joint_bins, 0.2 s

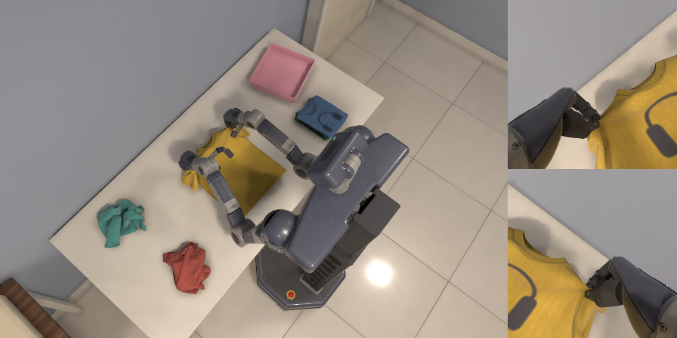R joints -17 32 11 76 -10 -63 5, 634 -126 89, 12 0 -99, 99 0 12, 0, tips 15 39 125, 21 51 126, 5 50 127, -12 47 121, -28 49 110. L joints 7 31 -22 78 0 -65 17, 628 136 91, 12 0 -99, -99 0 -12, 0, tips 15 -41 124, 22 -52 126, 5 -51 126, -12 -47 122, -27 -49 110. Torso joints 601. Base. Camera -60 551 1747, 25 -32 -91, -75 -66 2

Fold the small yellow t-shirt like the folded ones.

128 127 127 135 128 125 128 1 128 128 128 128 128 128 128 128 128 128 128 128 128 128 128 128 128 129 134 128 125 127 0 128 128 128 128 128 128 128 128 128 128 128 128 128 128 128 128 128 128 128
